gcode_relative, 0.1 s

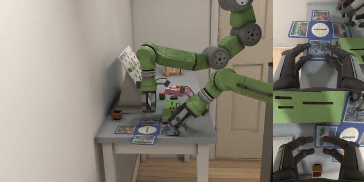R 479 -217 35, 4 9 -100, 42 90 10, 20, tips 18 -18 130, 18 18 131, -18 19 131, -18 -19 131. L 441 -59 28, 63 -34 -70, -47 -88 0, 42, tips 18 29 147, 18 -29 147, -18 -27 146, -18 28 146. Base. Camera 880 860 457, -29 -92 -27, -95 32 -5

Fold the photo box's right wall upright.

T1 G91 G1 X0.0 Y0.0 Z0.0 A0.0 B0.0 C0.0 S20.3
T2 G91 G1 X0.0 Y0.0 Z0.0 A0.0 B0.0 C0.0 S41.7
T2 M100 (middle) 0.0 -1.4 0.7
T2 M100 (ring) 0.0 0.7 1.3
